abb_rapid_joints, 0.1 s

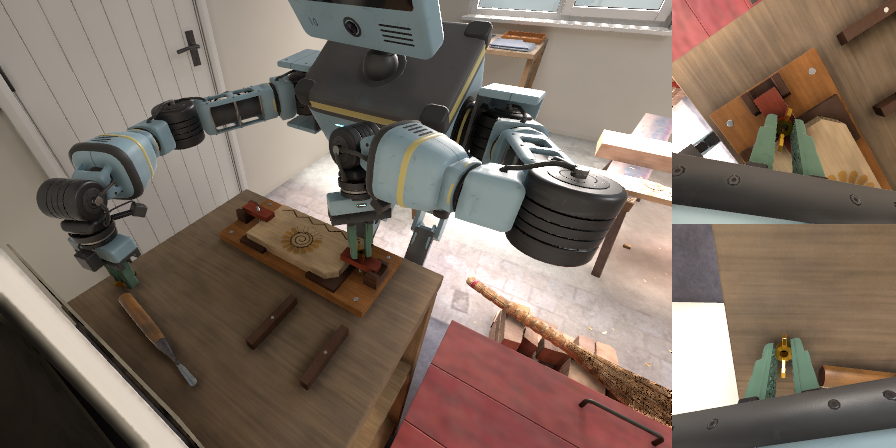R joints 119 31 -87 59 -94 91 -166, 662 -287 12, 0 -2 -100, -24 97 -2, 16. L joints 133 27 -91 131 93 -99 -32, 375 107 78, 16 18 -97, 71 -71 -1, 17. Torso joints 325. Base. Camera 776 333 532, -62 -44 -64, -57 82 -2
T_ROB_R: MoveAbsJ [119.2,31.4,-86.5,59.4,-94.2,90.7,-166.1], vmax, fine, tool0;
T_ROB_R: g_MoveTo 16.5;
T_ROB_L: MoveAbsJ [132.9,26.8,-91.0,130.5,92.6,-99.0,-32.0], vmax, fine, tool0;
T_ROB_L: g_MoveTo 16.8;
Set_torso [324.7];
Set_base [0.0,0.0,0.0];

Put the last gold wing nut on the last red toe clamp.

T_ROB_R: MoveAbsJ [119.6,34.0,-86.3,65.7,-94.0,91.7,-162.4], vmax, fine, tool0;
T_ROB_R: g_MoveTo 0.2;
T_ROB_L: MoveAbsJ [132.9,26.8,-91.0,130.6,92.6,-99.1,-32.0], vmax, fine, tool0;
T_ROB_L: g_MoveTo 0.2;
